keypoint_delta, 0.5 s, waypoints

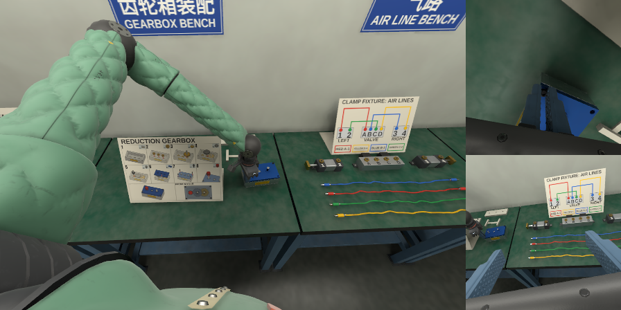R 656 218 108, -17 50 85, 98 -1 20, 110. L 61 702 500, 0 100 0, -36 0 93, 8. Base. Head 16 47. Camera 1589, 0 74 68, 100 0 0

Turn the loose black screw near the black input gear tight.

R500499500500500500500500500 L500499500506500494495500508 B500500500 E500500
